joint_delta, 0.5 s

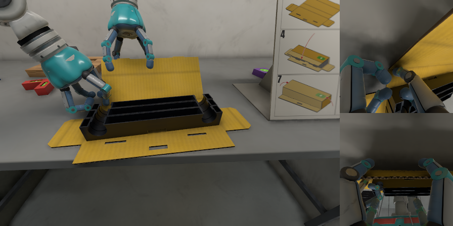R joints 89 19 -75 45 -71 100 11, 506 -65 81, -40 7 -91, -78 -56 30, 103, tips 0 -58 123, 58 0 123, 0 59 123, -59 0 123. L joints 72 34 -70 90 -94 63 17, 474 18 15, 0 -42 -91, 66 -68 32, 6, tips 0 0 123, 19 0 91, 0 -20 91, -19 0 91. Torso joints 380. Base. Head -21 36. Camera 158 -31 186, 75 -29 -59, -36 -93 0

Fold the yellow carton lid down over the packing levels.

R518355499170475564316501t500499501i500500500m500500500r500500500 L505559512558537540489508t500504503i500500500m500500500r500500500 B500500500
